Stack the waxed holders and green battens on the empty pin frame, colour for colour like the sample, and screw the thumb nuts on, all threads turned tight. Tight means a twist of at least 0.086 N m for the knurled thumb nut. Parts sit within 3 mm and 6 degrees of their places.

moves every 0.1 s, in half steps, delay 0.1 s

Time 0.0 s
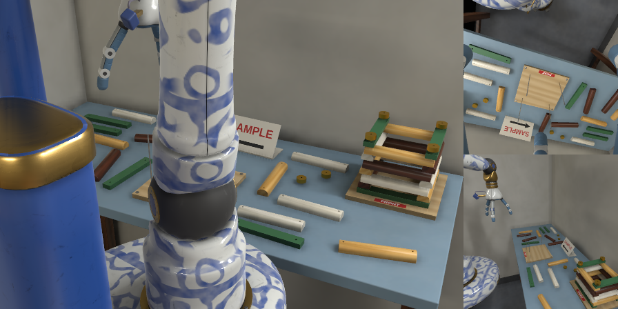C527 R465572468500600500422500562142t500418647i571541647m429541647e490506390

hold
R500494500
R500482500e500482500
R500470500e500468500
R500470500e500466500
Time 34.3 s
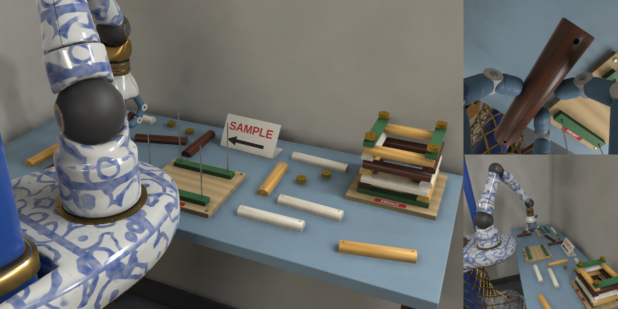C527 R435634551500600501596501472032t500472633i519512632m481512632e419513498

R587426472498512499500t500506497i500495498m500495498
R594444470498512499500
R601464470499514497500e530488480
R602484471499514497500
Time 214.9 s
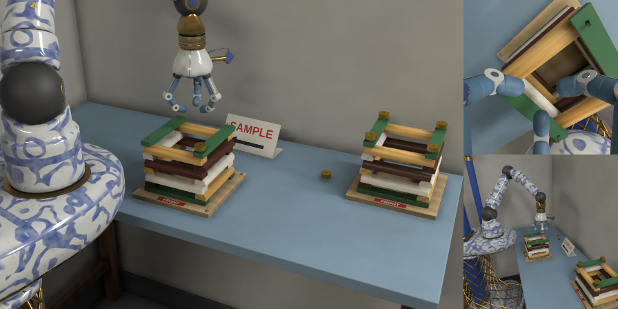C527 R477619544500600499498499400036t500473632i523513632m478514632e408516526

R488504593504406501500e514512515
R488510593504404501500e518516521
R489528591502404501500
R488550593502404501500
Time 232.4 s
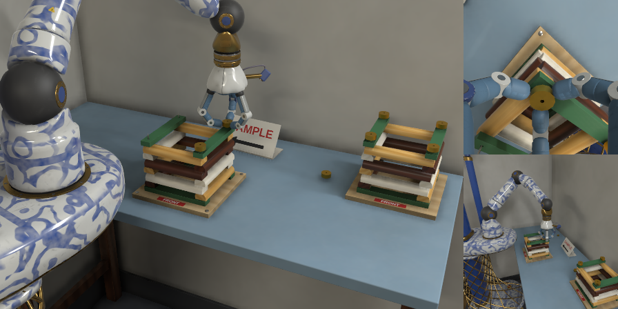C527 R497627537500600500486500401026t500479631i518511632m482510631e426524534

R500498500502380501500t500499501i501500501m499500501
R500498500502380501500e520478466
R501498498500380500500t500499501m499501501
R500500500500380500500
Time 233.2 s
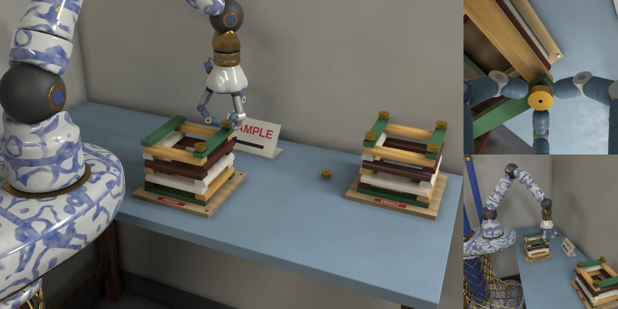C527 R497627537501600500600499508029t500477632i519511632m481511633e434514518

R501500498500380500500e516494476
R500498500500380500500
R499498502500380500500
R500500500500380500500
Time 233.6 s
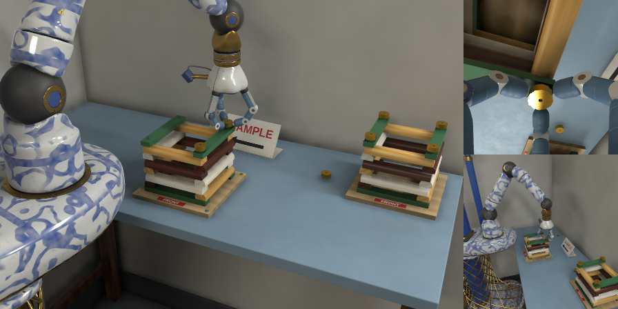C527 R497627537500600500556499583029t500477632i519511632m481511633e438512512

R500500500500380500500
R500500500500380500500
R500498500500382500500
R501498498499382502500
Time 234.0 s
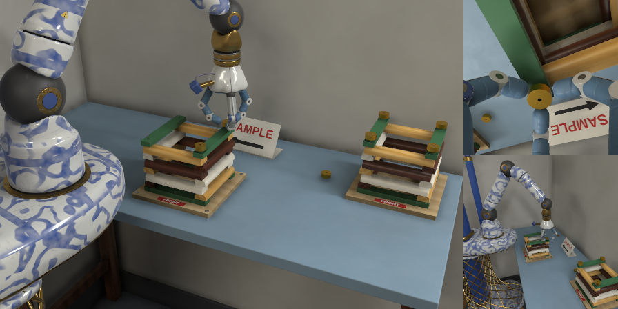C527 R497627537500600500460500592029t500477632i519511632m481511633e443511505

R500500500499380502500e513500485
R500502500500380500500
R500502500502380501500
R501500498502384501500t500503500i498499500m502498500
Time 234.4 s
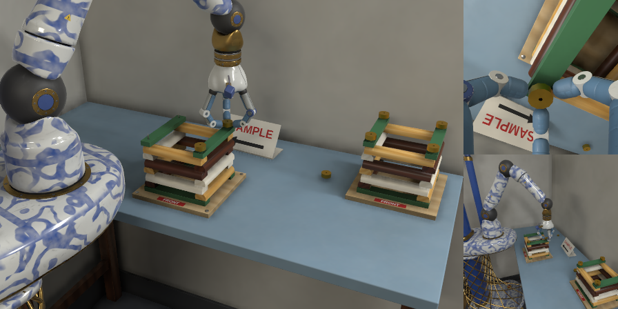C527 R497627537500600500403500526029t500477632i519511632m481511633e446511502

R501502498500402500500t500505500i496498500m504497500
R500502500500424500500i496498500m504497500
R500500500500458500500t500504500i496497500m505498500
R500500500t500499500i500499499m501500499
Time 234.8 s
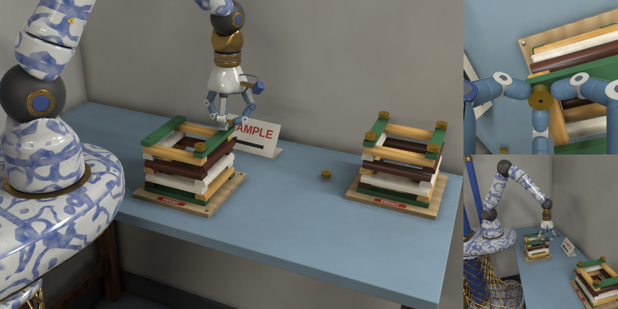C527 R497627537500600499408499461021t500482632i516510633m483509633e448511499

R500500500500498500500t500501498i496497497m504498497
Rt500504497i493495495m507496495
Rt500506496i491494494m509495494
R500500500500506500500t500505497i492495495
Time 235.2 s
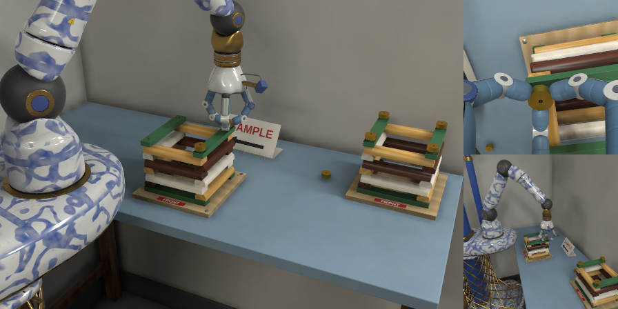C527 R497627537500600499409499459019t500482632i515509632m485509632e449511499

R502498501500530500500
R502498501500558500500
R500498500501588498500m507495495
R500498500501610498500
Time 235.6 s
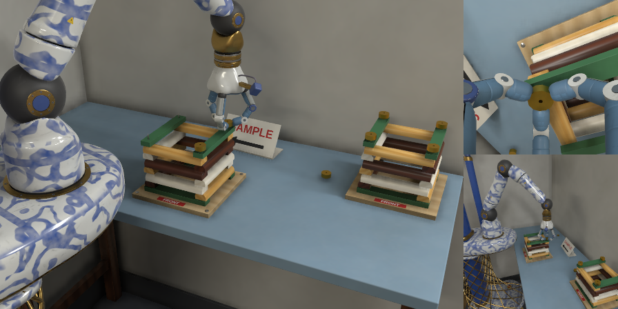C527 R497627537500600500400500497019t500482631i515509632m485509632e447511500

R500498500500620500500e481500525
R500498500500620500500
R500498500500620500500
R500498500500620500500
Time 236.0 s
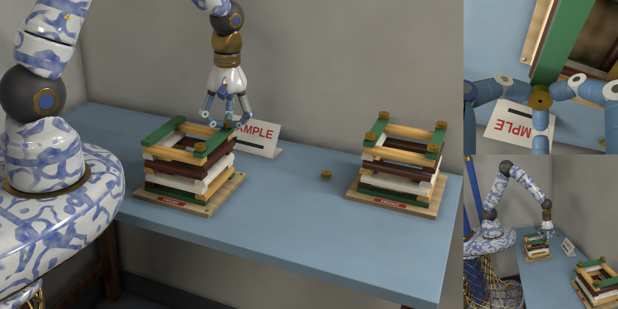C527 R497627537500600500427500568019t500482631i515509632m485508632e444511504

R500498500499620502500
R500498500499620502500
R500500500500620500500
R500498500498620499500e478506528
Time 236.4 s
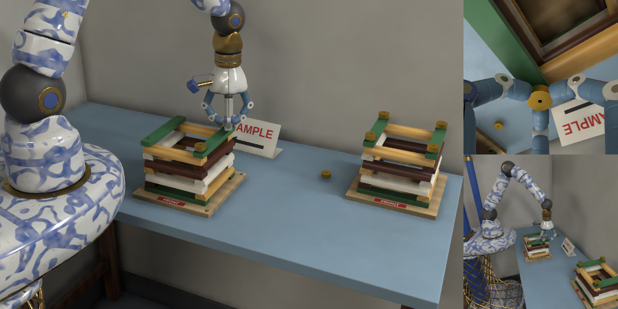C527 R497627537500600501519499598019t500482631i515509632m485508632e441512510

R498498499498620499500
R498498499500620500500
R498498499500620500500
R498500499500620500500
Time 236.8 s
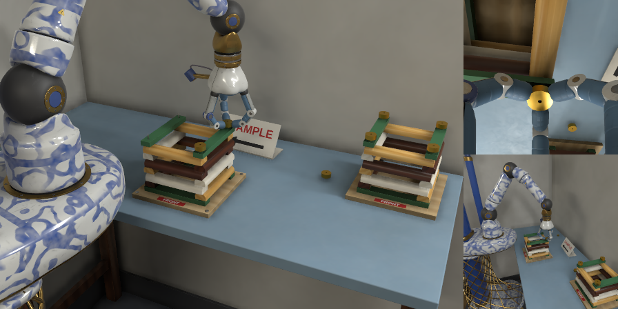C527 R497627537500600500588500547019t500482631i514509632m485508632e437514515

R497500501498620499500e478512535
R497498501498620499500
R497498501500620500500
R497498501500620500500i494494495m507495495e478518535
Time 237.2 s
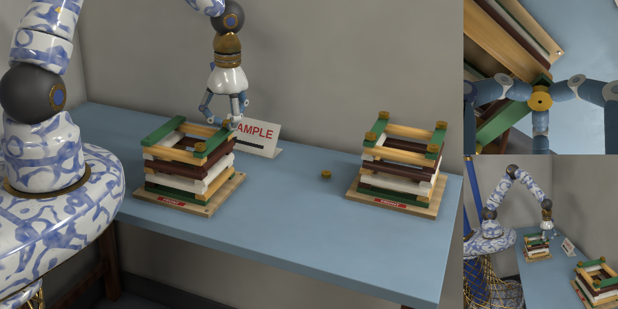C527 R497627537500600500592500460019t500482631i514509632m485509632e432516522

R499500502500620500500
R499500502498618499500
R499498502498618499500
R499498502500620500500e476530540
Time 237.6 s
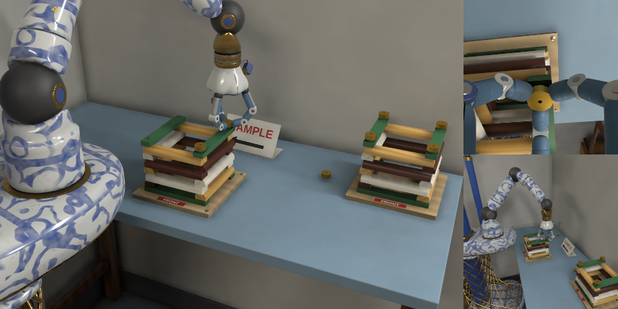C527 R497627536500600500538500407019t500482631i515509632m485509632e429520528

R499500502500622500500
R499500502498616499500t500503498i495496496m505495496
R499498502498598499500t500501499i498498499m502498499
R501498503500570500500t500499500i499500500m499500500
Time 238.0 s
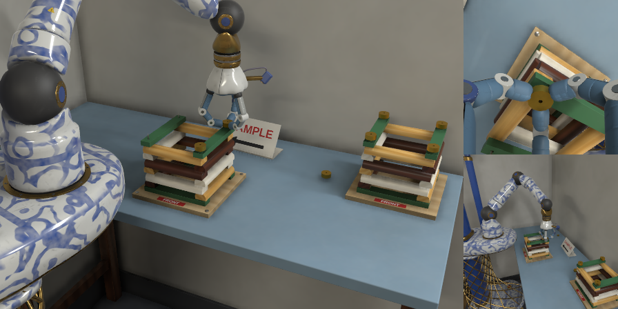C527 R497627537500600500447500415020t500482631i516509632m485509632e424528538

R501500503500514500500t500499500i501500500m499501500
R499500502499456502500t500498500i501501499m498500499
R500500500499414502500t500497500i501500499m498501499
R501498498500388500500i501500499m498501500e516472470
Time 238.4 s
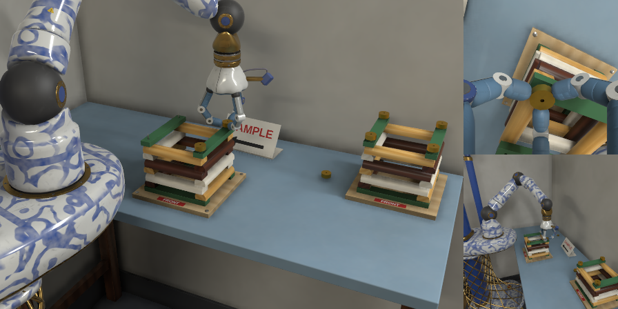C527 R497627537500600500465500406025t500480632i518511632m483510632e425526536

R500496500500380500500i501499499
R500496500500380500500i501500500
R501498498502380501500t500499501i501501501
R501498498502380501500
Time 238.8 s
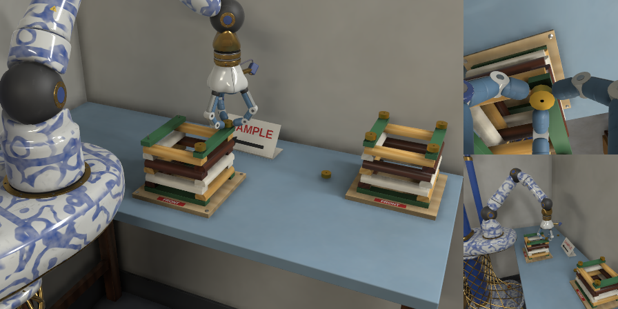C527 R497627537500600499541499409027t500478631i518511632m481511632e428521530

R500498500500380500500i501501501m499501501
R500498500500380500500i501500500
R500500500502380501500e516486470
R500500500502380501500
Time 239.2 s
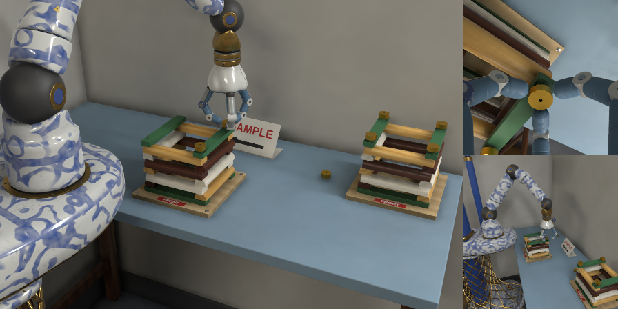C527 R497627537500600500597500475028t500478632i519511633m481511633e432516522

R500500500500380500500
R500498500500380500500
R500498500500380500500
R500500500500380500500
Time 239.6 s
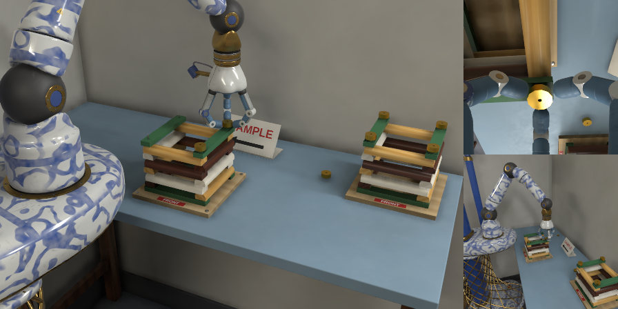C527 R497627537501600500573500568029t500478632i519511632m481511633e437513514

R500500500500380500500
R500500500499380502500
R500498500499380502500
R501498498502380501500e513496481
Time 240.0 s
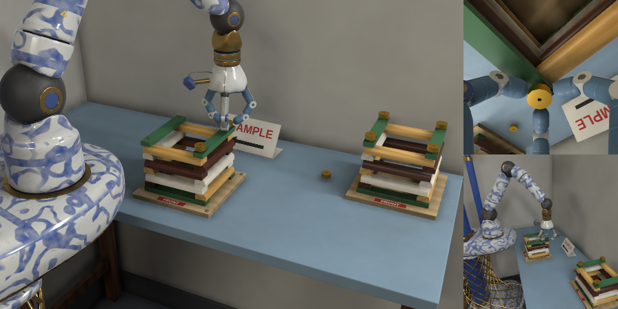C527 R497627537500600500503500600029t500478632i519511632m481511633e440512510

R501500498502380501500
R500500500500382500500
R500500500500380500500
R500500500500380500500
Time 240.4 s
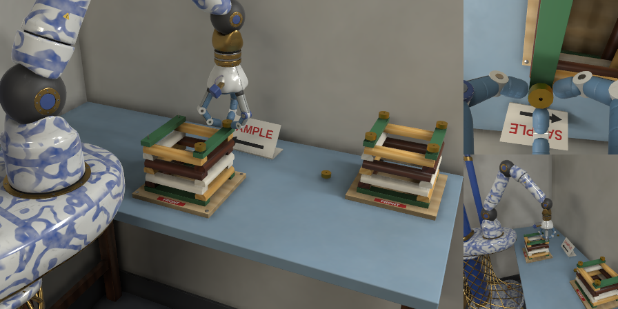C527 R497627537500600500418500557029t500478632i519511632m481511633e444511504

R500500500500380500500
R500502500502384501500t500503500i498499500m503498500
R500502500502400501500t500505500i496498500m505497500
R500502500500424500500t500505500
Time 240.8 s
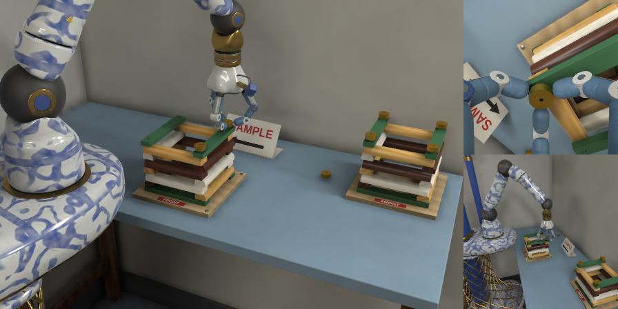C527 R497627537500600500403500477024t500480632i518510632m483510633e448511500

R500500500500458500500t500504500i496498500m505497499
R500500500500486500500t500499500i499499500m502499499
Rt500501498i496497497m505497497
Rt500504496i493495494m508495494
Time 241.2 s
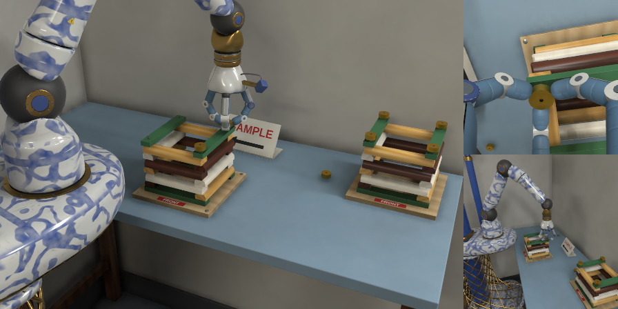C527 R497627537500600500409500459021t500481633i517510633m484509633e448511499

R500500500500506500500t500506496i491494493m509495493
R500500500500530500500t500504498i493495496m507496495
R500498500500558500500t500503499i495496497m506497497
R500498500500588500500
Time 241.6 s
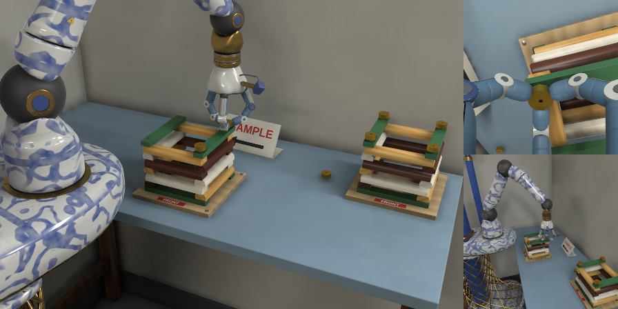C527 R497627537500600500402500480019t500482632i516509632m486509632e448511500

R500498500500610500500t500504498i493496496m506496496e482500523
R500500500500618500500t500505497i492496495m507495494
R500500500500620500500m508495494
R501498498500620500500
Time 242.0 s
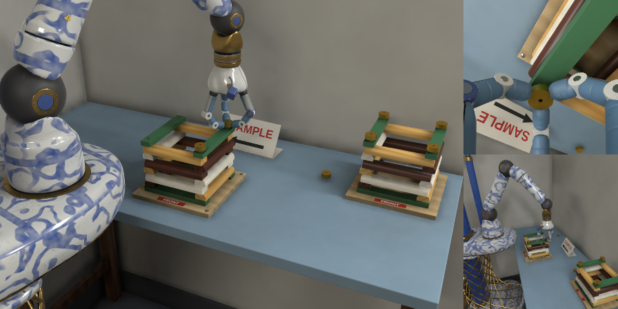C527 R497627537500600500420500560019t500482632i516509632m486508632e444511504

R500498500500620500500m507495495
R500498500500620500500
R498498499499620502500
R498498499499620502500e480504529
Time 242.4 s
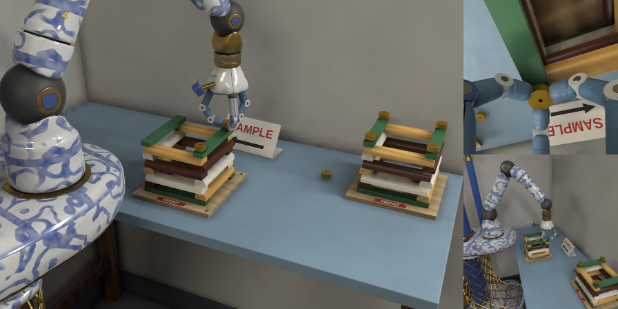C527 R497627537500600501496499600019t500482632i515509632m486508632e441512508

R498498499498622499500
R498498499498620499500
R498498499500620500500
R498498499500620500500
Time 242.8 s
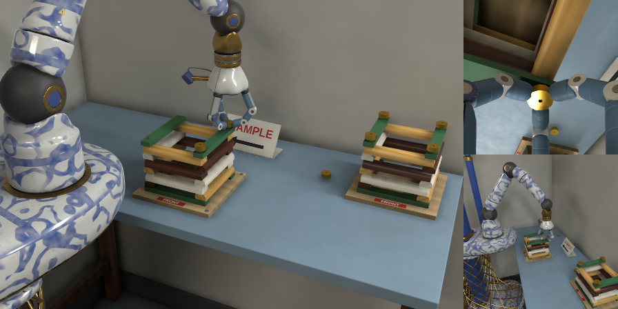C527 R497627537500600500568500573019t500482632i515509632m485508632e438513513

R497500501500620500500
R499500502500620500500
R499498502498618499500e475516536
R497498501498618499500
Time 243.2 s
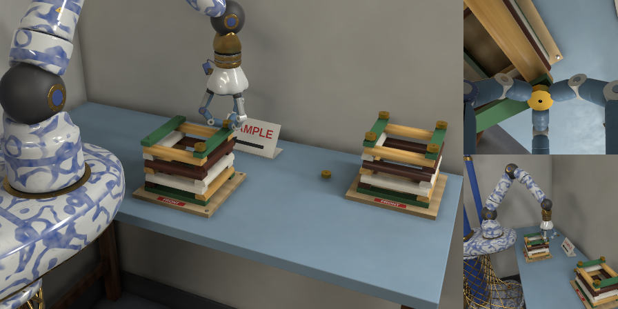C527 R497627536500600500598500482019t500482632i515509632m485508632e433516521

R499498502500620500500
R499500502500620500500
R499500502498620499500i494494495
R499498502498620499500e475528542
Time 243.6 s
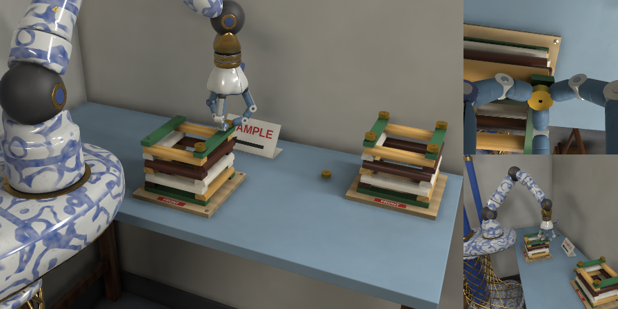C527 R497627536500600500548500412019t500482632i515509632m485509632e429520528

R499498502500620500500
R499500502500620500500
R501500503498616499500t500504498i494496497m506495496
R501498503498600499500t500501499i498499499m502498499
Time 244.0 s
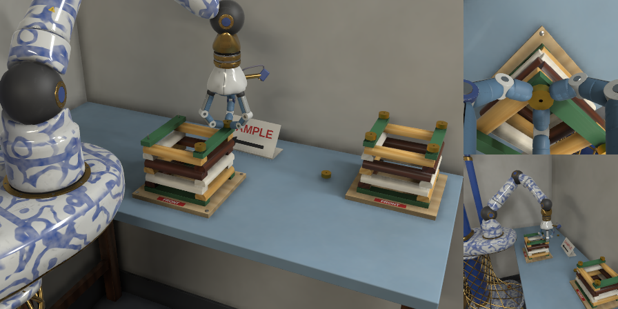C527 R497627537500600500462500408019t500483632i516509632m486509632e424526536

R501498503500572500500t500499500i500501500m499500500e488526523
R502500501500514500500t500498500i501500500m499500500
R500500500500456500500t500498500i501500499m498500499
R501500498499412502500t500497500i502500499m498501499
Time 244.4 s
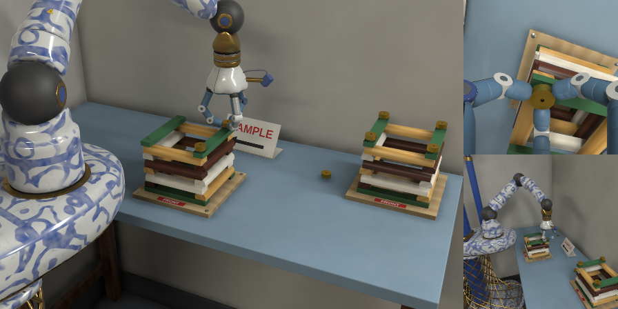C527 R497627537500600500443500418023t500481632i518511633m484510633e423529539

R501498498499390502500m498501500
R500496500500380500500m497502500
R500496500501378498500t500499500m498501500
R500498500500378500500e518474466
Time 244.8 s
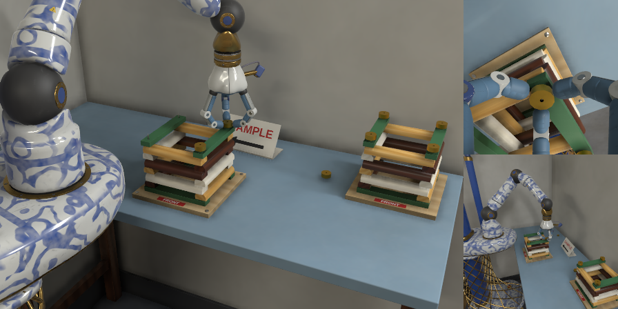C527 R497627537500600500520500402027t500479632i519511632m482511632e427523532

R500498500500380500500
R500498500502380501500t500499501i500501501
R501498498502382501500
R501500498500380500500
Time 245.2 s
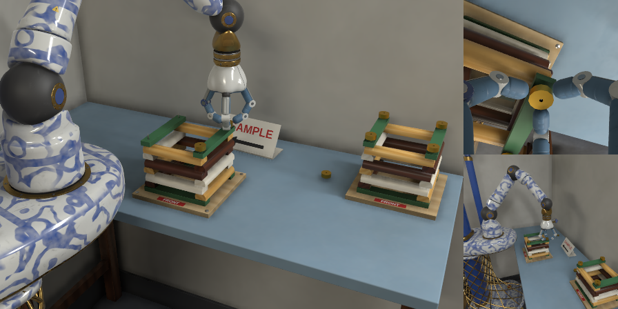C527 R497627537500600500589500454029t500478632i519511632m481512632e431517524

R500500500500380500500e517488474
R500498500500380500500
R500500500500380500500
R500500500500380500500
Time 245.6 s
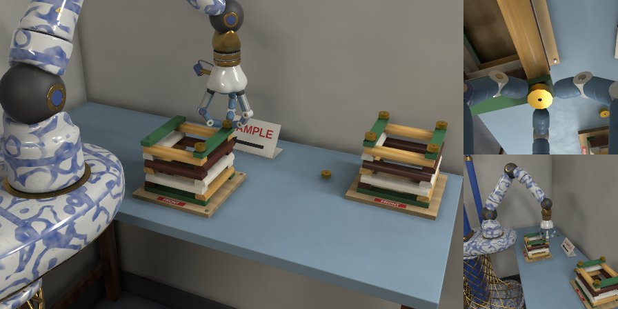C527 R497627537501600500586499551029t500477633i519512633m481512632e436513516

R500500500499382502500
R500498500499382502500
R500498500502380501500
R500498500502380501500
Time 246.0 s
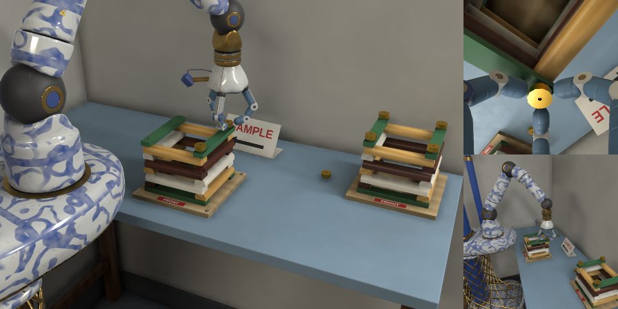C527 R497627537500600500514500599029t500477633i519512633m481512632e440512510

R500500500500382500500e512498483
R500500500500380500500
R500500500500380500500
R501500498500380500500
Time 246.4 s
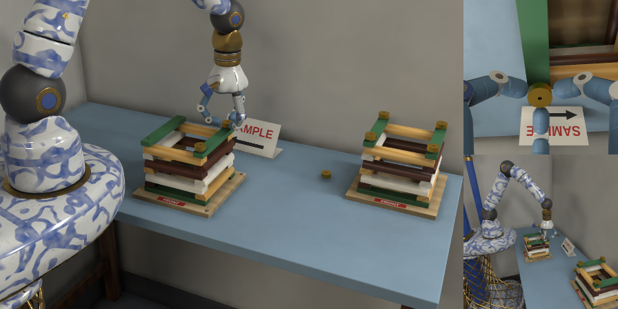C527 R497627537500600500432500574029t500477633i519512633m481512632e443511505

R500500500500380500500
R500500500502380501500
R500502500502384501500t500503500i498498500m502498500
R500502500500400500500t500505500i496497500m504497500
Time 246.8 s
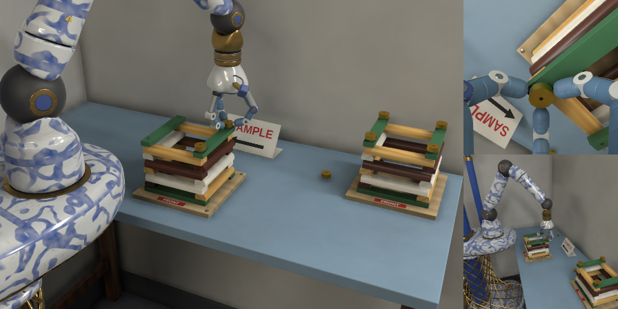C527 R497627537500600500400500494028t500478633i519511633m481511632e447511500

R498502499500422500500t500505500i496497500
R500500500500458500500t500504500i499500500m504498500
R500500500500486500500t500499500m504498500
Rt500501498i496498497m503499498
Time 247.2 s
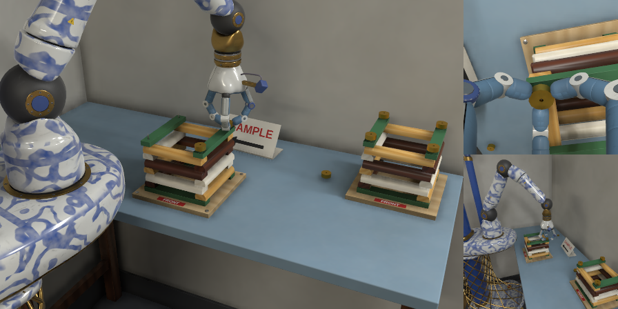C527 R497627537500600500409500459021t500482633i517510633m484509633e448511499

Rt500503497i493495495m505497496
R501500498500502500500t500506497i491494495m506496495
R500500500500512500500t500507496i490494494m508495494
R500498500500528500500m509496494e492498510
R500498500500562500500
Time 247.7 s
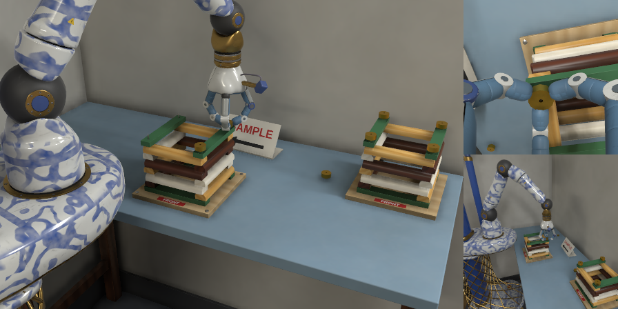C527 R497627537500600500406500465019t500482632i516509632m485508632e448511500

R500498500500594500500i490495494m510495494
R500498500500610500500t500507496i488494493m511494493
R500498500500612500500t500508495i487493491m512493491
R500498500500612500500t500509495i486493491
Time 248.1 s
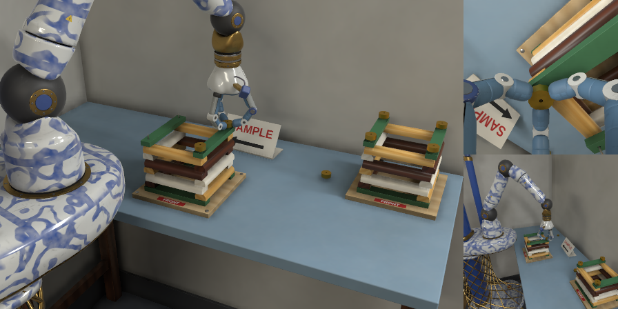C527 R497627537500600500405500532019t500482632i516508632m485508632e445511503

R500498500500612500500
R499498502498612499500m512492491e481502525
R499498502498612499500
R499498502500612500500
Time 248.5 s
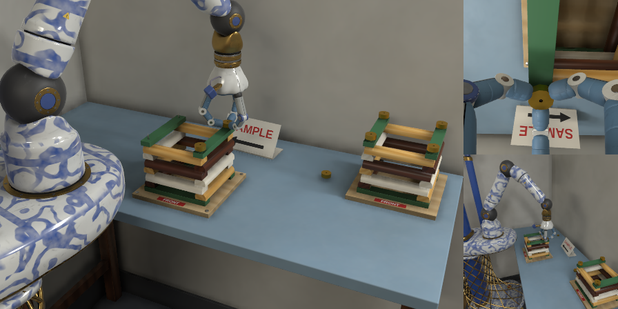C527 R497627537500600500460500592018t500482632i515508632m485508632e442512508

R500500500500612500500
R500500500500612500500
R499498502500612500500e480506527
R499498502500612500500
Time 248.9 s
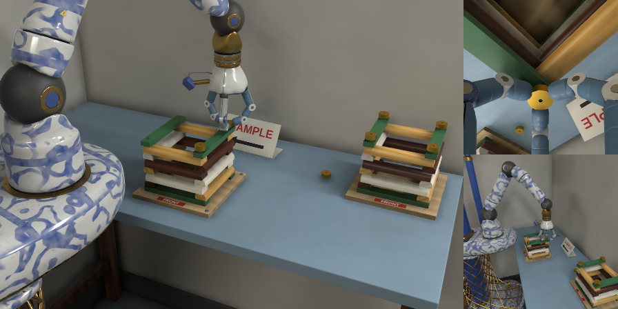C527 R497627537500600500541500591018t500482632i515508632m485508632e439513513

R499500502500612500500
R500500500500612500500
R500498500498606499500
R499498502498578499500
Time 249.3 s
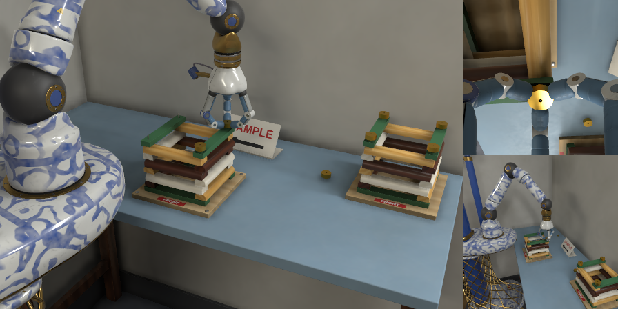C527 R497627537500600500595500531018t500482632i515508632m485508632e435514518

R499498502500550500500
R499498502500546500500
R499500502500558500500e487510521
R499498502500566500500
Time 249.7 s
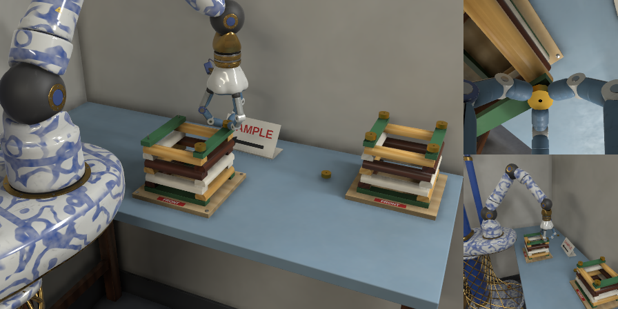C527 R497627537500600500600500493018t500482632i515508632m485508632e434515520

R499498502500566500500
R499500502500566500500
R499500502500566500500
R499498502500566500500
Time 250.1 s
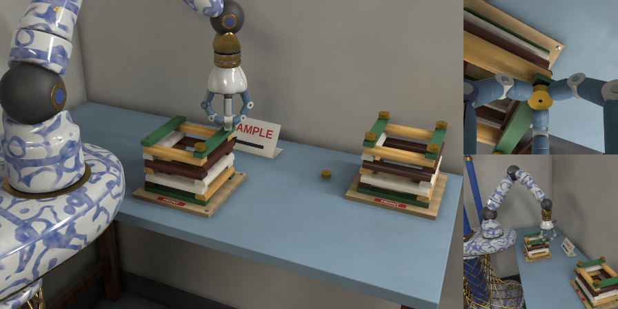C527 R497627537500600500581500442018t500482632i515508632m485508632e431518525

R499498502500568500500
R499500502497568501500
R499500502497566501500e485518527
R499500502500566500500
